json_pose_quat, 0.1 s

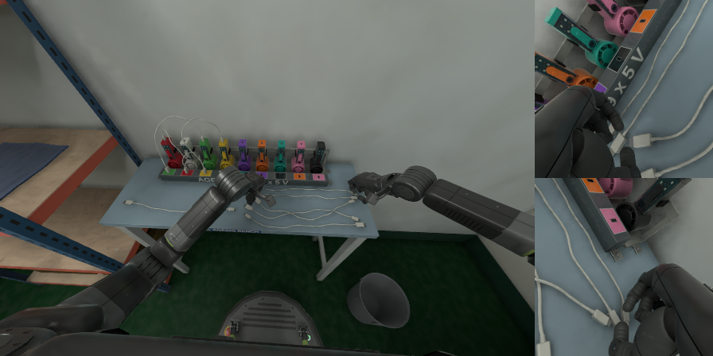R 491 -307 32, 5 -9 -99, 89 45 0, 5, tips 18 32 106, 18 61 108, 6 43 75, -10 40 66, -21 39 59. L 469 70 33, 5 9 -99, -91 41 0, 11, tips 18 -28 107, 18 -66 108, 6 -44 74, -10 -40 67, -21 -39 60. Base. Camera 91 3 579, 65 4 -76, 5 -100 0
{"right": {"position": [0.491, -0.307, 0.032], "rotation": [0.045, 0.523, 0.851, -0.028], "gripper": 0.005, "thumb": [0.018, 0.032, 0.106], "index": [0.018, 0.061, 0.108], "middle": [0.006, 0.043, 0.075], "ring": [-0.010, 0.040, 0.066], "little": [-0.021, 0.039, 0.059]}, "left": {"position": [0.469, 0.070, 0.033], "rotation": [0.045, -0.545, 0.837, 0.027], "gripper": 0.011, "thumb": [0.018, -0.028, 0.107], "index": [0.018, -0.066, 0.108], "middle": [0.006, -0.044, 0.074], "ring": [-0.010, -0.040, 0.067], "little": [-0.021, -0.039, 0.060]}, "base": [0.000, 0.000, 0.000]}

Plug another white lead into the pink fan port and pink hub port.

{"right": {"index": [0.018, 0.062, 0.108], "middle": [0.006, 0.043, 0.074], "little": [-0.021, 0.040, 0.059]}, "left": {"thumb": [0.018, -0.029, 0.107]}}
